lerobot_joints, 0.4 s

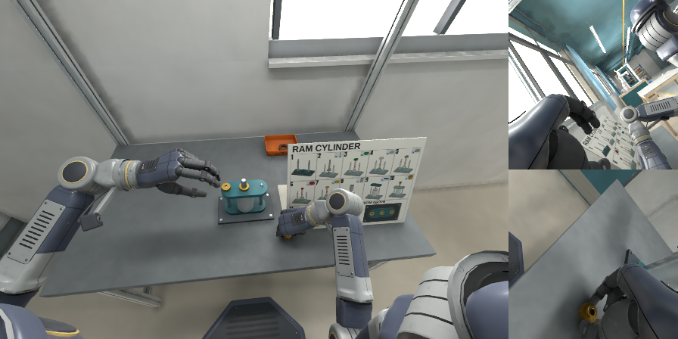R joints -38 -1 48 108 39 -103 -92, 349 -139 15, 14 0 -99, -1 100 0, 11, tips 15 29 124, 15 67 125, 6 44 70, -10 40 62, -21 39 56. L joints 73 53 -79 108 134 -66 -67, 364 76 294, 0 -77 -64, -1 64 -77, 42, tips 15 -19 124, 24 -76 125, 6 -75 125, -10 -40 66, -21 -39 60. Torso joints 592. Base. Head -5 50. Camera 109 -6 649, 64 -6 -77, -9 -100 0
{"right_j1.pos": -38.5, "right_j2.pos": -0.7, "right_j3.pos": 47.5, "right_j4.pos": 108.1, "right_j5.pos": 39.3, "right_j6.pos": -103.0, "right_j7.pos": -91.6, "right_grip.pos": 12, "right_thumb_x.pos": 14.7, "right_thumb_y.pos": 29.0, "right_thumb_z.pos": 123.9, "right_index_x.pos": 14.8, "right_index_y.pos": 66.7, "right_index_z.pos": 124.8, "right_middle_x.pos": 6.2, "right_middle_y.pos": 43.9, "right_middle_z.pos": 70.3, "right_ring_x.pos": -9.8, "right_ring_y.pos": 39.8, "right_ring_z.pos": 62.4, "right_little_x.pos": -20.7, "right_little_y.pos": 39.0, "right_little_z.pos": 56.1, "left_j1.pos": 72.8, "left_j2.pos": 53.4, "left_j3.pos": -79.0, "left_j4.pos": 108.2, "left_j5.pos": 134.3, "left_j6.pos": -66.4, "left_j7.pos": -67.3, "left_grip.pos": 43, "left_thumb_x.pos": 15.1, "left_thumb_y.pos": -18.6, "left_thumb_z.pos": 124.4, "left_index_x.pos": 24.0, "left_index_y.pos": -75.6, "left_index_z.pos": 125.0, "left_middle_x.pos": 6.5, "left_middle_y.pos": -75.1, "left_middle_z.pos": 125.3, "left_ring_x.pos": -9.8, "left_ring_y.pos": -40.2, "left_ring_z.pos": 65.9, "left_little_x.pos": -21.3, "left_little_y.pos": -39.3, "left_little_z.pos": 59.5, "t1.pos": 592.3, "forward.pos": 0.0, "left.pos": 0.0, "turn_left.pos": 0.0, "pan.pos": -4.9, "tilt.pos": 49.9}

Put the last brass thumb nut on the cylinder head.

{"right_j1.pos": -37.7, "right_j2.pos": 0.9, "right_j3.pos": 47.7, "right_j4.pos": 111.3, "right_j5.pos": 38.9, "right_j6.pos": -107.1, "right_j7.pos": -89.8, "right_grip.pos": 0, "right_thumb_x.pos": 15.4, "right_thumb_y.pos": 35.0, "right_thumb_z.pos": 122.4, "right_index_x.pos": 16.3, "right_index_y.pos": 59.7, "right_index_z.pos": 123.3, "right_middle_x.pos": 6.3, "right_middle_y.pos": 44.0, "right_middle_z.pos": 65.3, "right_ring_x.pos": -9.7, "right_ring_y.pos": 40.2, "right_ring_z.pos": 58.0, "right_little_x.pos": -20.5, "right_little_y.pos": 39.0, "right_little_z.pos": 53.4, "left_j1.pos": 72.8, "left_j2.pos": 53.4, "left_j3.pos": -79.0, "left_j4.pos": 108.3, "left_j5.pos": 134.3, "left_j6.pos": -66.4, "left_j7.pos": -67.3, "left_grip.pos": 44, "left_thumb_x.pos": 15.2, "left_thumb_y.pos": -18.4, "left_thumb_z.pos": 124.4, "left_index_x.pos": 24.0, "left_index_y.pos": -75.6, "left_index_z.pos": 125.0, "left_middle_x.pos": 6.5, "left_middle_y.pos": -75.2, "left_middle_z.pos": 125.3, "left_ring_x.pos": -9.8, "left_ring_y.pos": -40.3, "left_ring_z.pos": 66.0, "left_little_x.pos": -20.7, "left_little_y.pos": -38.7, "left_little_z.pos": 58.9, "t1.pos": 592.3, "forward.pos": 0.0, "left.pos": 0.0, "turn_left.pos": 0.0, "pan.pos": -4.9, "tilt.pos": 49.9}
